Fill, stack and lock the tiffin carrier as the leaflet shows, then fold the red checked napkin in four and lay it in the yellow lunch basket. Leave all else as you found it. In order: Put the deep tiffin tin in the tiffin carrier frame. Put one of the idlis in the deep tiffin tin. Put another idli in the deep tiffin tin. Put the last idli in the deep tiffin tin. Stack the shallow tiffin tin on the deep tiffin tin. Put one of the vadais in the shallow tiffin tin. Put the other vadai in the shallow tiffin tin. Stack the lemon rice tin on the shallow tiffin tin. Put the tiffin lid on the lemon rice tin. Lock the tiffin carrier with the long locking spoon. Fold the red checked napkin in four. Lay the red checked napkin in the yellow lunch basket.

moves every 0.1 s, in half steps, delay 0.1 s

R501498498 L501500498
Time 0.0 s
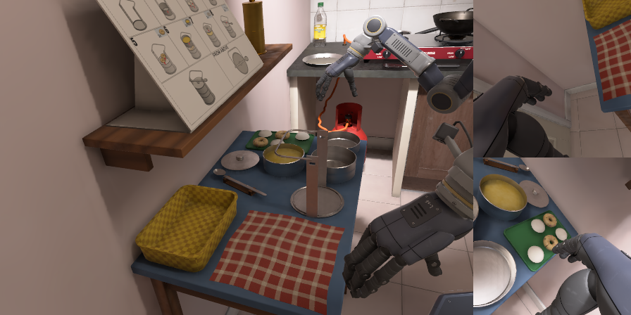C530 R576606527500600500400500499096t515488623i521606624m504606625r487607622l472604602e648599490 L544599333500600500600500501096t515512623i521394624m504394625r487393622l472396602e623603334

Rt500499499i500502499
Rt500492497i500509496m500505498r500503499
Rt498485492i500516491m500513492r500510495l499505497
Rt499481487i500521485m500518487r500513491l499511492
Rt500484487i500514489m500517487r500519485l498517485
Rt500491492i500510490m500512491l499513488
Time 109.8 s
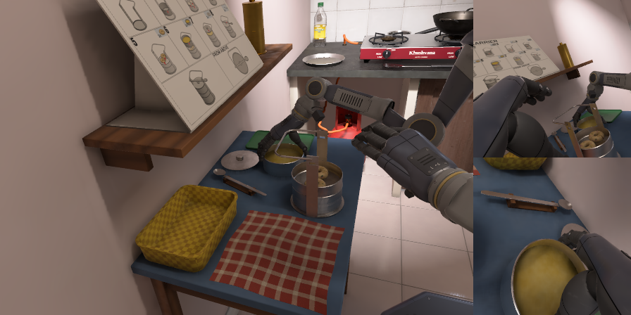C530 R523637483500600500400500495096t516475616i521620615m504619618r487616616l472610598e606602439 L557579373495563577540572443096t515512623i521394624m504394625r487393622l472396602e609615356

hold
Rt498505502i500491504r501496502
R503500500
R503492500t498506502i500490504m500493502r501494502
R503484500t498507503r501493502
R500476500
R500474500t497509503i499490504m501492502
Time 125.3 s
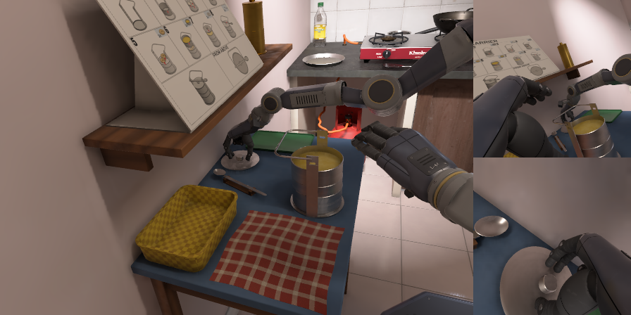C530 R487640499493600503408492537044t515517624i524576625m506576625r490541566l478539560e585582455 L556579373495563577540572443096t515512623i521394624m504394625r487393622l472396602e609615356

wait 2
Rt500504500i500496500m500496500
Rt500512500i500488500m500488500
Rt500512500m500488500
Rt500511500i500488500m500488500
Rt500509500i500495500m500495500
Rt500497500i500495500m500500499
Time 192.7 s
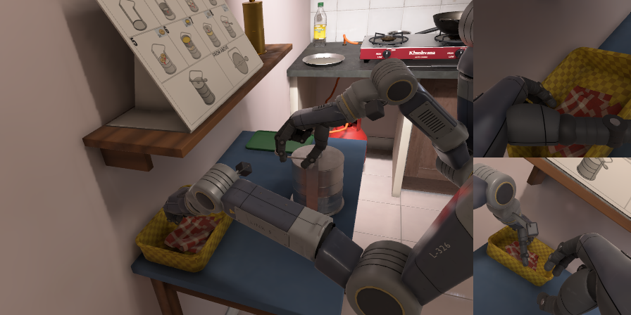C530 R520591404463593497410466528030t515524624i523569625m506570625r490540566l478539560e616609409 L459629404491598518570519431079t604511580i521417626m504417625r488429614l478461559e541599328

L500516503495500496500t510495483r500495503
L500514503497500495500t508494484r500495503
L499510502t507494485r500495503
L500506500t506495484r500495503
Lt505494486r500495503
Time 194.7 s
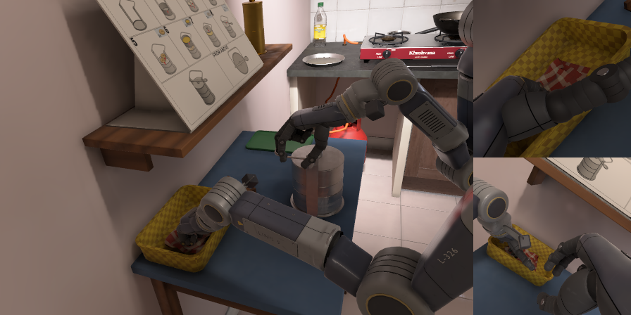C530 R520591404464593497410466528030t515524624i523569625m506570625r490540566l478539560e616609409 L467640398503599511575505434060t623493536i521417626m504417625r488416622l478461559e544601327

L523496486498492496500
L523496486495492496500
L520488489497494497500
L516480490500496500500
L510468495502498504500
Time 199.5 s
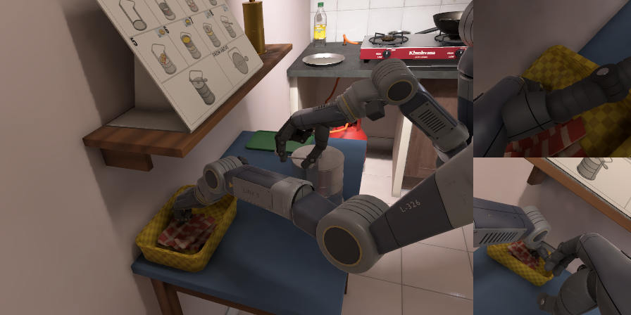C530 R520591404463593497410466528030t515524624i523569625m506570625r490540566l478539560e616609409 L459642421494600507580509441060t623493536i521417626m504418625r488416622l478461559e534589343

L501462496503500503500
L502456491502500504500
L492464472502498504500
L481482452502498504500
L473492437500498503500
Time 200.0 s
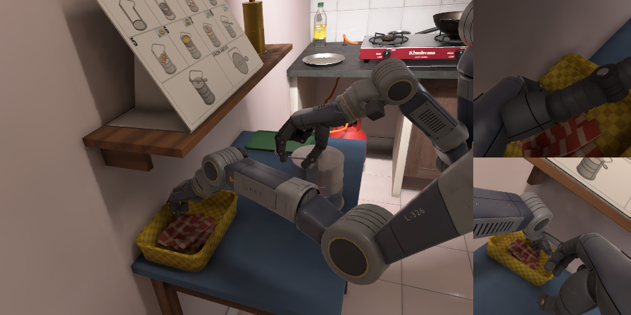C530 R520591404463593497410466528030t515524624i523569625m506570625r490540566l478539560e616609409 L457634417491599508580512442060t623493536i521417626m504417625r488416622l478461559e535591340

L471498433499496502500
L474502438499496502500
L481508449498496499500
L491520468497494497500
L499534486495494496500
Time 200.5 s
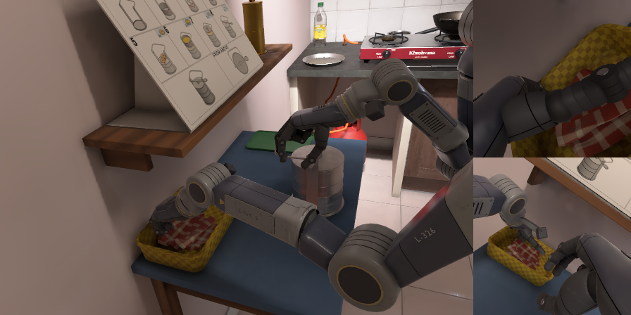C530 R520591404463593497410466528030t515524624i523569625m506570625r490540566l478539560e616609409 L450635402490599507582512444060t623493536i521417626m504417625r488416622l478461559e536595333

L508530494497496495500
L512516492497498495500
L519506490
L525500490497500497500
L526498488
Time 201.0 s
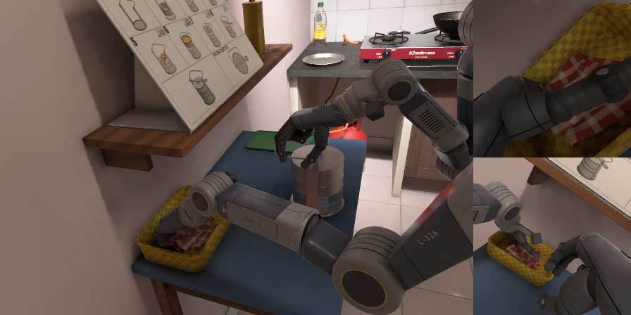C530 R520591404464593497410466528030t515524624i523569625m506570625r490540566l478539560e616609409 L453640399494600504584507446060t623493536i521417626m504417625r488416622l478461559e537596332

L525498490498500496500
L523496488
L523496488
L523498488498500499500
L523498488497500497500
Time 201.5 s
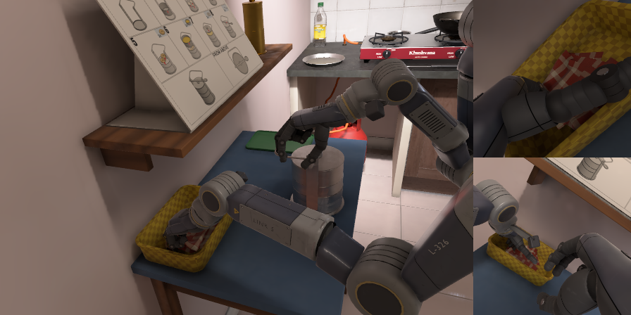C530 R520591404464593497410466528030t515524624i523569625m506570625r490540566l478539560e616609409 L460640396496600503584505446060t623493536i521417626m504417625r488416622l478461559e542599330

L525496490
L525496490498500499500
L522496490500500497500
L518498492
L510498495
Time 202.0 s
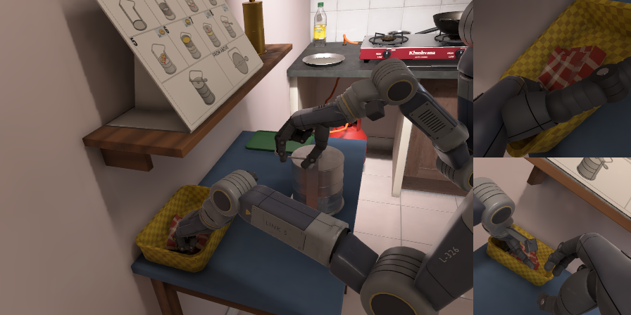C530 R520591404463593497410466528030t515524624i523569625m506570625r490540566l478539560e616609409 L466639393498600501584502446060t623493536i521417626m504417625r488416622l478461559e546602327

hold
hold
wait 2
L507494498
L511490496
L514490496500498500500
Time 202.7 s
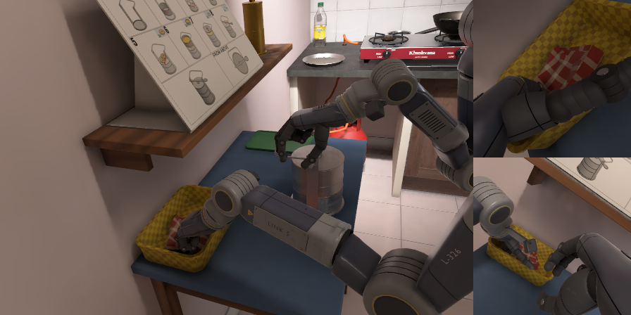C530 R520591404464593497410466528030t515524624i523569625m506570625r490540566l478539560e616609409 L467639393498600501584502446060t623493536i521417626m504417625r488416622l478461559e547602326

L514490496
L515492497500496500500
L517496499498494499500
L517498499498492499500
L518500500498494499500
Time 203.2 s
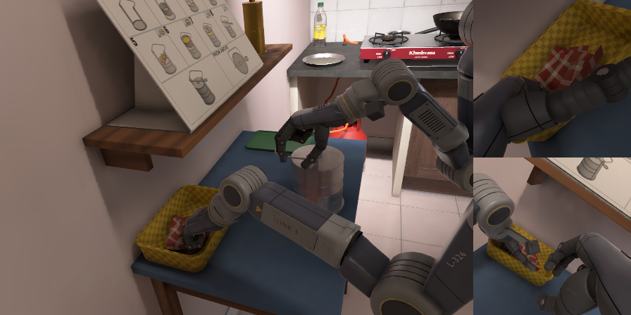C530 R520591404463593497410466528030t515524624i523569625m506570625r490540566l478539560e616609409 L470637392499600501586502449060t623493536i521417626m504417625r488416622l478461559e549603326

L516504503498494499500
L510508506498494499500
L506510508500494500500
L506508508500496500500
L505504504500498500500
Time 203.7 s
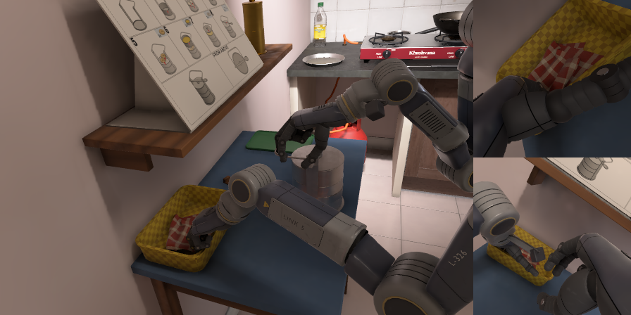C530 R520591404463593497410466528030t515524624i523569625m506570625r490540566l478539560e616609409 L473639394500600500589500454060t623493536i521417626m504417625r488416622l478461559e550604326

hold
hold
L501486498
L498474499502500501500
L485468505502500504500
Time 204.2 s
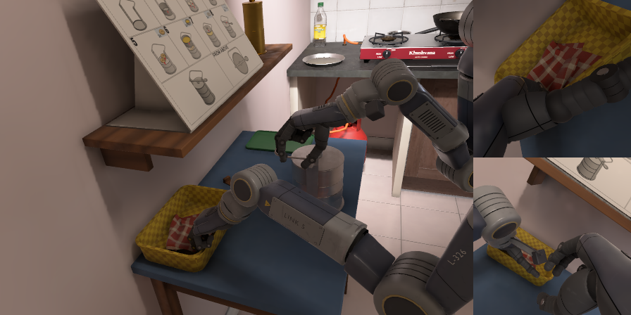C530 R520591404463593497410466528030t515524624i523569625m506570625r490540566l478539560e616609409 L474639394500600500589500455060t623493536i521417626m504417625r488416622l478461559e550604326

L471472515503500505500
L461484527503500505500
L457500531503500505500
L468516525
L484528515
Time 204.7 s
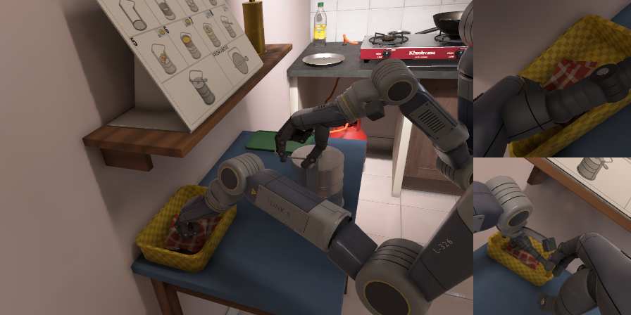C530 R520591404463593497410466528030t515524624i523569625m506570625r490540566l478539560e616609409 L465634400496600502589505455060t623493536i521417626m504417625r488416622l478461559e544600331

L496532507
L505528504500500500500
L511516502
L516502503498500499500
L517496504
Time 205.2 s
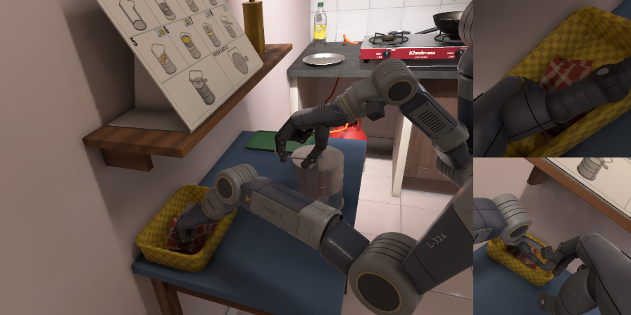C530 R520591404463593497410466528030t515524624i523569625m506570625r490540566l478539560e616609409 L464641402496600502589505455060t623493536i521417626m504417625r488416622l478461559e544599332

L517494504498500499500
L516492503500500497500
L516490503500500497500
L516490503
L517490504498500499500
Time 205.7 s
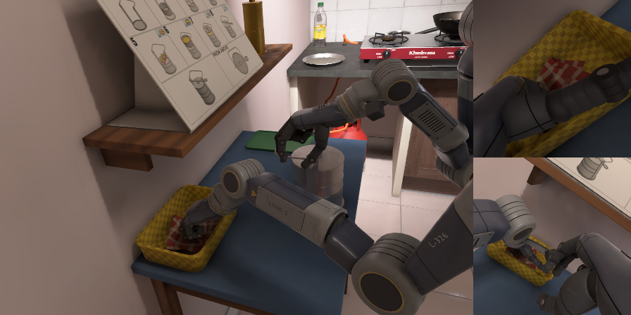C530 R520591404464593497410466528030t515524624i523569625m506570625r490540566l478539560e616609409 L468639403498600501589503455060t623493536i521417626m504417625r488416622l478461559e545600332

L517492504
L517492504
L519498503498500499500
L517500504
L515500505500500497500
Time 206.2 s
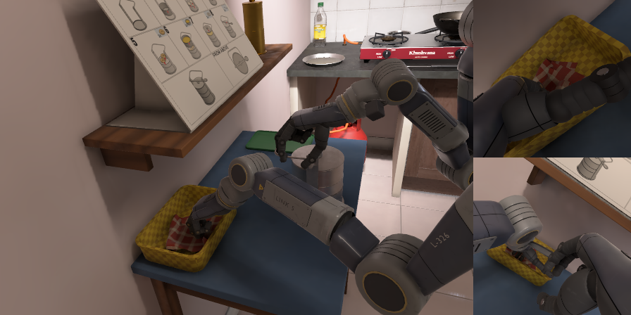C530 R520591404463593497410466528030t515524624i523569625m506570625r490540566l478539560e616609409 L473638405498600500589502455060t623493536i521417626m504417625r488416622l478461559e546600333

L513500503
L509500502
hold
hold
hold
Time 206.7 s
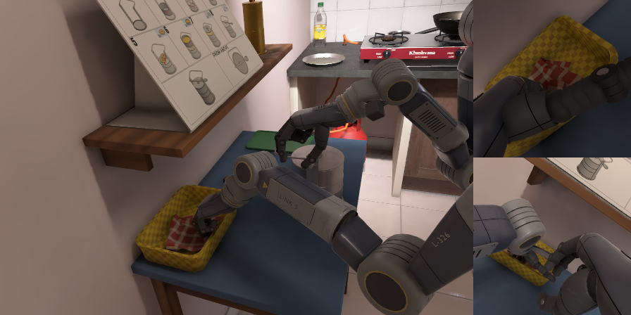C530 R520591404463593497410466528030t515524624i523569625m506570625r490540566l478539560e616609409 L475638406500600500589500455060t623493536i521417626m504417625r488416622l478461559e547601333

hold
hold
L500498497
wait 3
L498484499500504500500
L493472499500508500500
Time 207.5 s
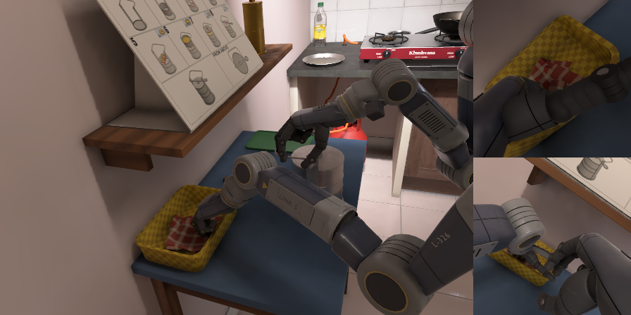C530 R520591404463593497410466528030t515524624i523569625m506570625r490540566l478539560e616609409 L475638405500600500589500455060t623493536i521417626m504417625r488416622l478461559e547601333

L478474504500508503500
L463484515502508504500
L451492523505508507500
L449498525505508507500
L463514518505506504500
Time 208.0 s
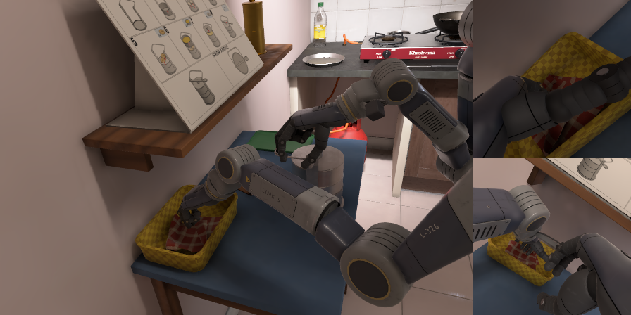C530 R520591404463593497410466528030t515524624i523569625m506570625r490540566l478539560e616609409 L465634409496600502585504448060t623493536i521417626m504417625r488416622l478461559e541597336

L478526513504502501500
L492534506504500498500
L503530503504502498500
L511518502503504497500
L517506502498506496500
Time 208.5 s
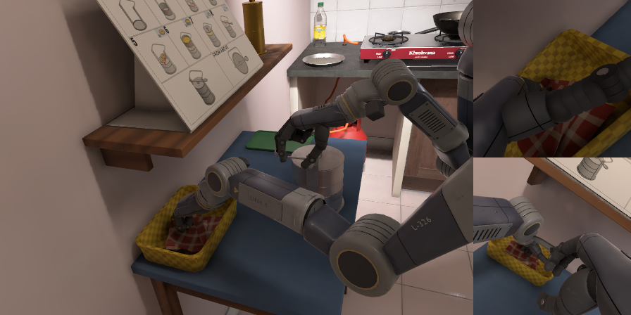C530 R520591404463593497410466528030t515524624i523569625m506570625r490540566l478539560e616609409 L461641412497600505584505446060t623493536i521417626m504417625r488416622l478461559e538594338

L521498500497506495500
L523496501498506496500
L521496503498506496500
L521496503497506495500
L520494501495506493500
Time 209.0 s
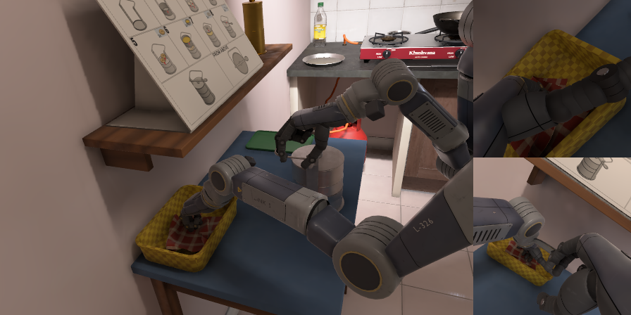C530 R520591404463593497410466528030t515524624i523569625m506570625r490540566l478539560e616609409 L467641413502600503581500441060t623493536i521417626m504417625r488416622l478461559e539595337

L520494501494506495500
L520496501495506496500
L521496503497506495500
L521496503497506495500
L520496501497508497500
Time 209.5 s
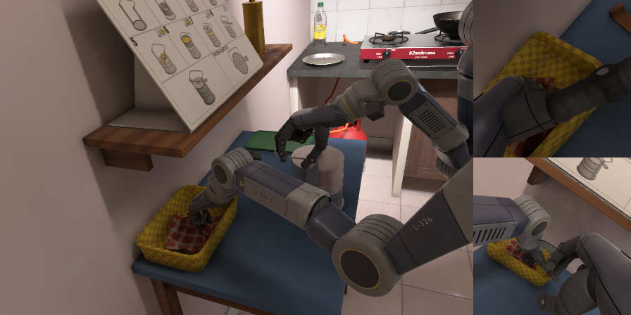C530 R520591404463593497410466528030t515524624i523569625m506570625r490540566l478539560e616609409 L472640414507600499577494437060t623493536i521417626m504417625r488416622l478461559e539595338

L521498500497508497500
L520496499497506495500
L510484498497504497500
L498468496497502503500
L491460489499500507500
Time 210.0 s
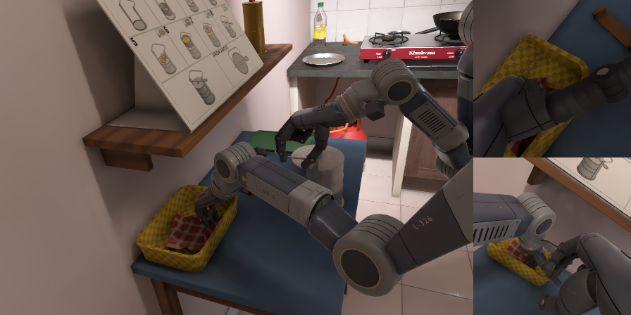C530 R520591404463593497410466528030t515524624i523569625m506570625r490540566l478539560e616609409 L476638414509599495573490433060t623493536i521417626m504417625r488416622l478461559e539595338

L486458480503500508500e493504483
L477464459511502512500
L470470440520504517500
L467472432523504520500
L467472434521504518500
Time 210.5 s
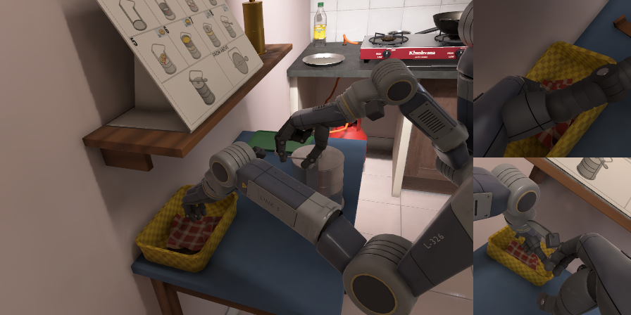C530 R520591404464593497410466528030t515524624i523569625m506570625r490540566l478539560e616609409 L469628404497600505572506431060t623493536i521417626m504417625r488416622l478461559e541598331

L474478451517502514500
L483486467512502510500
L493492483
hold
hold
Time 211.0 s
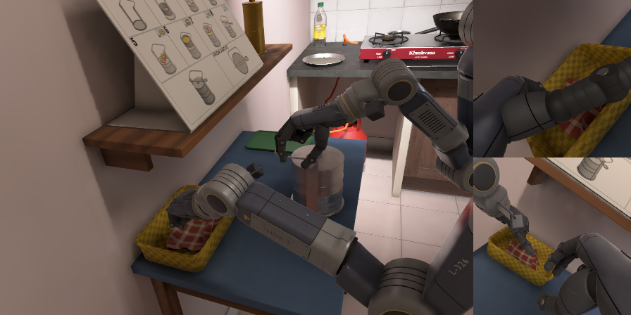C530 R520591404464593497410466528030t515524624i523569625m506570625r490540566l478539560e616609409 L464624395487598517570521431060t623493536i521417626m504417625r488416622l478461559e546603323

hold
hold
hold
L503500503
hold
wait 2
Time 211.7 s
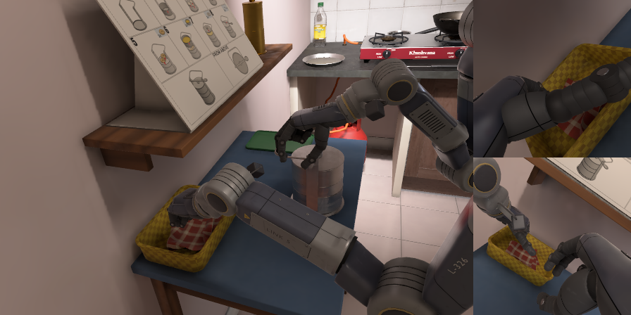C530 R520591404463593497410466528030t515524624i523569625m506570625r490540566l478539560e616609409 L464624395487598517570521431060t623493536i521417626m504417625r488416622l478461559e546603323

L502508504500494497500
L501518514497488495500
L500532524491480492500
L498540533489474491500
L499542531489474491500
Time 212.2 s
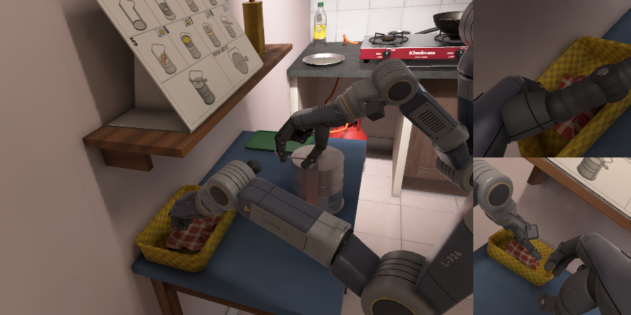C530 R520591404463593497410466528030t515524624i523569625m506570625r490540566l478539560e616609409 L464629399491599511578514439060t623493536i521417626m504417625r488416622l478461559e545602326

L500536524492480493500
L501532511495488496500
L502528504498494499500
L503524500
L500522497
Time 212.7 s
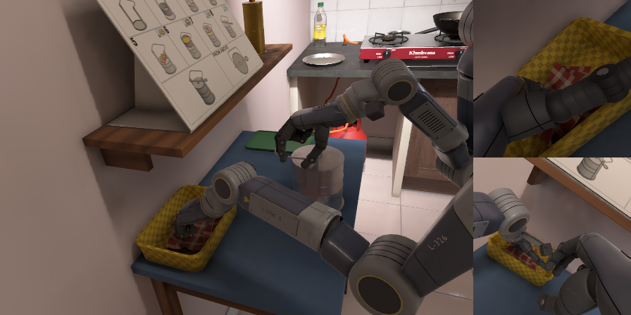C530 R520591404463593497410466528030t515524624i523569625m506570625r490540566l478539560e616609409 L464639403495600505586507449060t623493536i521417626m504417625r488416622l478461559e543599331

L495516496500506500500
L493508496500512500500
L490502496500516500500
L488498495500518500500
L485498495500520500500
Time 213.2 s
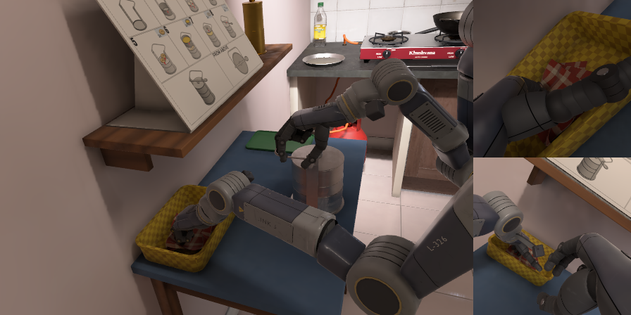C530 R520591404463593497410466528030t515524624i523569625m506570625r490540566l478539560e616609409 L462642403495600505581507442060t623493536i521417626m504417625r488416622l478461559e542599331

L485500495500520500500
L487498497500518500500
L491494498500516500500
L496482499
L500468497502502501500
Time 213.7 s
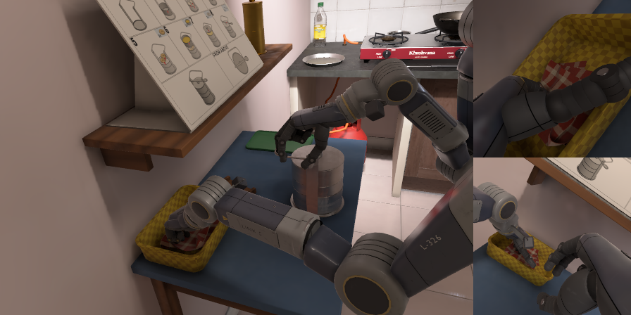C530 R520591404464593497410466528030t515524624i523569625m506570625r490540566l478539560e616609409 L458641402496600506570507429060t623493536i521417626m504417625r488416622l478461559e537597330

L500458484505498504500
L501458469506498505500
L501464469508498507500
L502474476506498505500
L500486487
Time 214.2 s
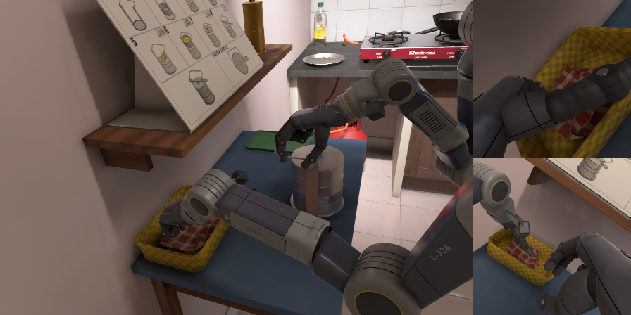C530 R520591404463593497410466528030t515524624i523569625m506570625r490540566l478539560e616609409 L457632397492599511571513430060t623493536i521417626m504417625r488416622l478461559e540599327

hold
hold
hold
L506504505498494499500
L511510512497486497500
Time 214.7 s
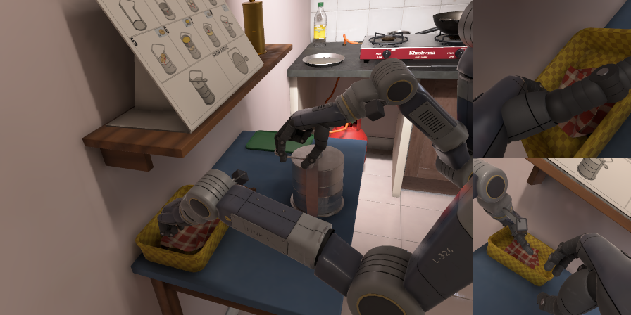C530 R520591404464593497410466528030t515524624i523569625m506570625r490540566l478539560e616609409 L457631396491599511571514431060t623493536i521417626m504417625r488416622l478461559e540599326

L516518522494478498500
L518524528493472496500
L514528523495474496500
L512528513495480496500
L515526505495484496500
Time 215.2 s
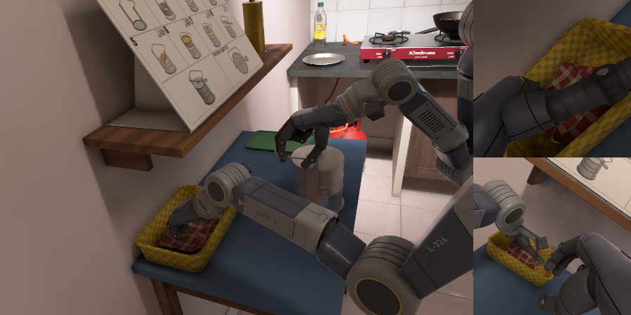C530 R520591404463593497410466528030t515524624i523569625m506570625r490540566l478539560e616609409 L461637401493600504584508447060t623493536i521417626m504417625r488416622l478461559e542599330

L517520499498488496500
L518512494498494496500
L519502493497496497500
L522498493
L522498493500498497500
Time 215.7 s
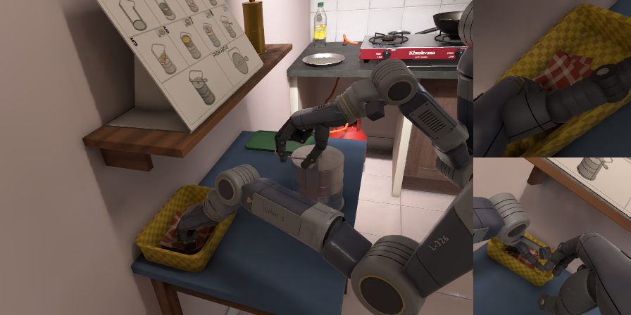C530 R520591404463593497410466528030t515524624i523569625m506570625r490540566l478539560e616609409 L465641401496600501589504454060t623493536i521417626m504417625r488416622l478461559e544600331

L522498493498498496500
L521496494
L521498494
L521498494500500497500
L520496496
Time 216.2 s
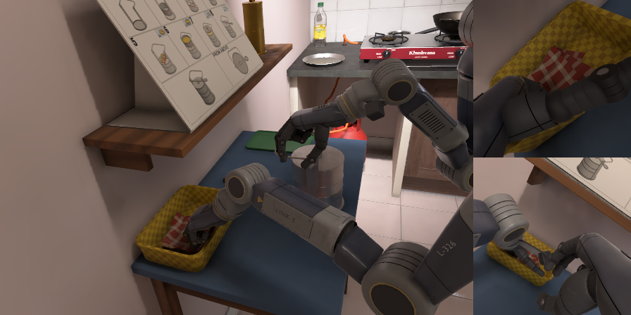C530 R520591404464593497410466528030t515524624i523569625m506570625r490540566l478539560e616609409 L471641399498600500589502455060t623493536i521417626m504417625r488416622l478461559e547602330

L517496496
L510498498498500499500
hold
hold
hold
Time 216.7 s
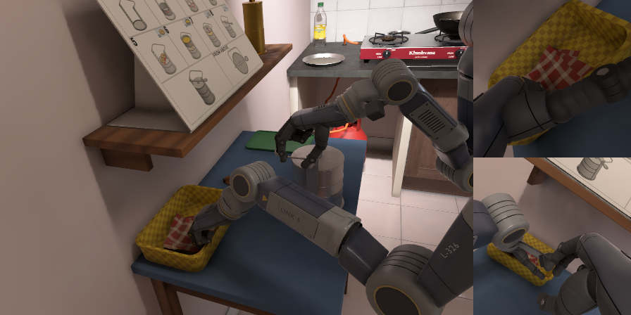C530 R520591404463593497410466528030t515524624i523569625m506570625r490540566l478539560e616609409 L474640399500600500589500455060t623493536i521417626m504417625r488416622l478461559e549602329

hold
hold
L500498497
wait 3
L501486498
L498472499503504500500
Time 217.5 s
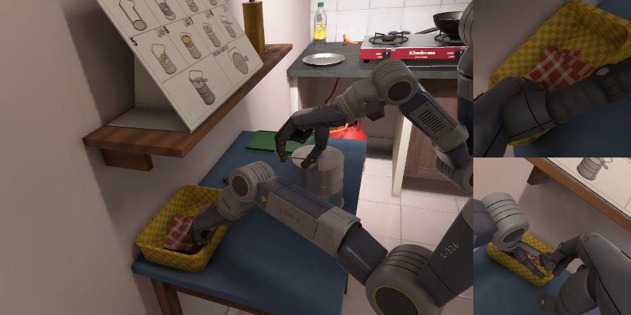C530 R520591404463593497410466528030t515524624i523569625m506570625r490540566l478539560e616609409 L473640398500600500589500455060t623493536i521417626m504417625r488416622l478461559e549602329

L492464512504508498500
L486468528504510498500
L482480551505510497500
L478492568508512497500
L474494576508514497500
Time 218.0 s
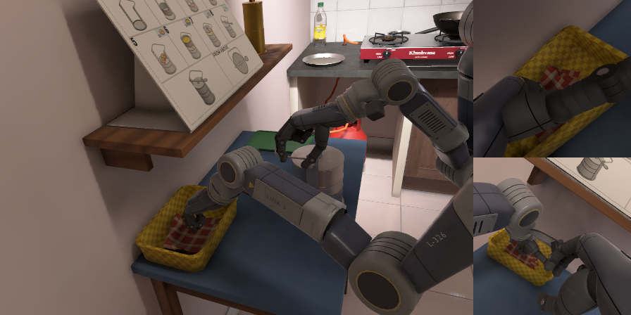C530 R520591404463593497410466528030t515524624i523569625m506570625r490540566l478539560e616609409 L470633407502600504586500448060t623493536i521417626m504417625r488416622l478461559e543599333

L475494571507512498500
L483494554507510498500
L491494535506506500500
L497496516
hold
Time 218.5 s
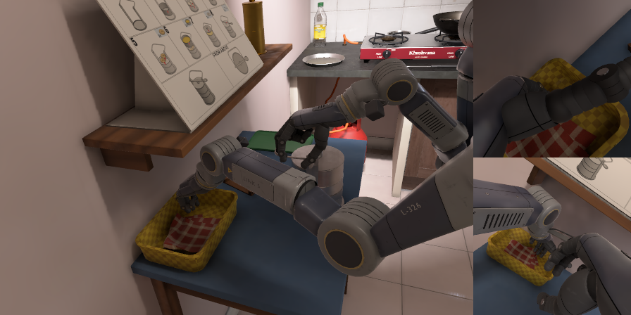C530 R520591404463593497410466528030t515524624i523569625m506570625r490540566l478539560e616609409 L465632422505600509580501441060t623493536i521417626m504417625r488416622l478461559e535590343

hold
L501498498m500507500r500507500
Lm500510502r499512501
Lm500517495r498518497
Lm500517495r499517496
Lm501517494r501517494
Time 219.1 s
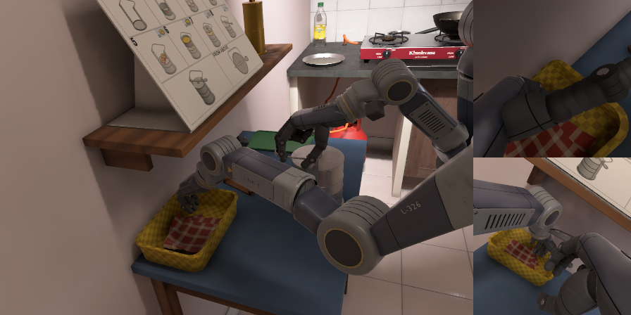C530 R520591404463593497410466528030t515524624i523569625m506570625r490540566l478539560e616609409 L465632422505599509581502441055t623493536i521417626m504428625r486429622l478461559e535589343

Lm501515492r502516493
Lm501515491r502515492
Lm500514490r502514491
Lm500513489r502513490
Lm500510490r502512489
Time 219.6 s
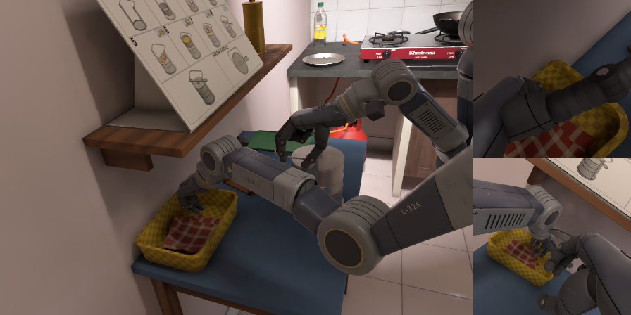C530 R520591404463593497410466528030t515524624i523569625m506570625r490540566l478539560e616609409 L465632422505599509581502441042t623493536i521417626m505454612r488455610l478461559e535589343

Lm501506493r502511488
Lr501507490
L501500498m500501498r501504492
L500508500r500501494
L499518502r500500494
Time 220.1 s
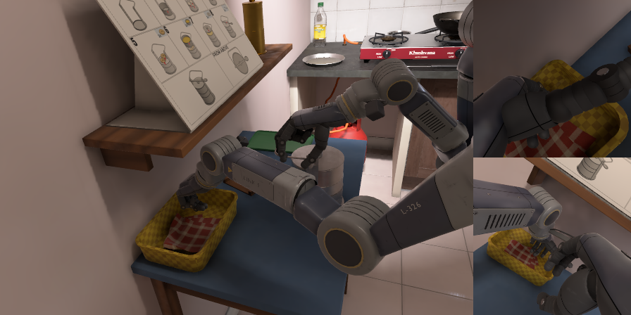C530 R520591404463593497410466528030t515524624i523569625m506570625r490540566l478539560e616609409 L465632422505599509581502441037t623493536i521417626m506464601r491470593l478461559e535589343

L500524503500500497500r500500495
L500528503r500500495
L499526502r500499495
L500520500
L501514498
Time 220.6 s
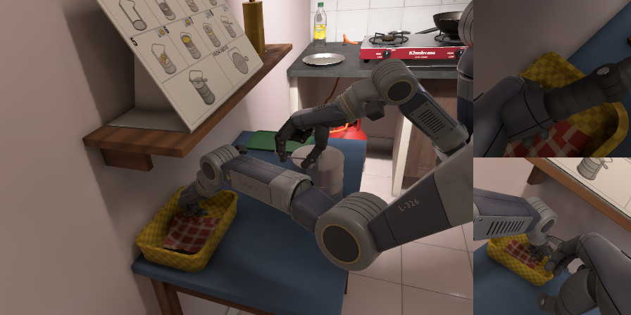C530 R520591404463593497410466528030t515524624i523569625m506570625r490540566l478539560e616609409 L464639423506599509581500441037t623492536i521417626m505464600r491470584l478461559e534588344

L501512498
L505510497498500499500
L510506498
L513502498498500499500
L515502495497500497500
